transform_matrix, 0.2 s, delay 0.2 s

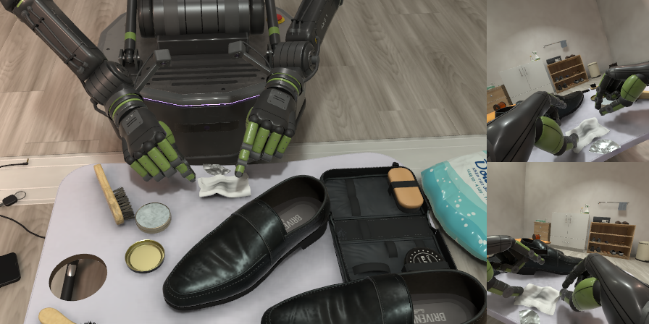R 534 -30 298, 40 62 -68, 86 -1 50, 0, tips 15 39 124, 17 54 124, 6 43 73, -10 40 66, -21 39 59. L 519 56 301, 47 -44 -77, -83 8 -55, 31, tips 15 -27 125, 15 -102 125, 6 -44 74, -10 -40 66, -21 -39 60. Camera 1152 13 883, -74 5 -67, 7 100 0
right matrix: -0.306 0.865 0.398 0.534 0.786 -0.007 0.619 -0.030 0.538 0.502 -0.677 0.298; gripper: 0.000; thumb: 0.015 0.039 0.124; index: 0.017 0.054 0.124; middle: 0.006 0.043 0.073; ring: -0.010 0.040 0.066; little: -0.021 0.039 0.059
left matrix: -0.305 -0.830 0.467 0.519 -0.893 0.079 -0.442 0.056 0.330 -0.553 -0.765 0.301; gripper: 0.031; thumb: 0.015 -0.027 0.125; index: 0.015 -0.102 0.125; middle: 0.006 -0.044 0.074; ring: -0.010 -0.040 0.066; little: -0.021 -0.039 0.060

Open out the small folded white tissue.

right matrix: -0.307 0.864 0.398 0.534 0.786 -0.005 0.618 -0.030 0.536 0.503 -0.678 0.298; thumb: 0.014 0.038 0.125; index: 0.016 0.057 0.125; middle: 0.006 0.044 0.074; ring: -0.010 0.040 0.067; little: -0.021 0.039 0.060
left gripper: 0.028; thumb: 0.015 -0.030 0.125; index: 0.014 -0.102 0.125; middle: 0.006 -0.044 0.075; ring: -0.010 -0.041 0.065
